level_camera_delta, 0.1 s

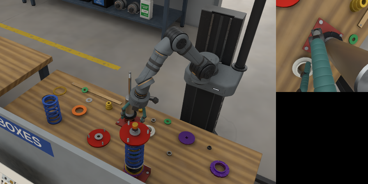R -2 1090 1073, -18 97 17, -69 -24 68, 103. Base. Camera 1159, 2 65 76, 100 -2 0

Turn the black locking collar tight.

R502500502500489500484 B500500500
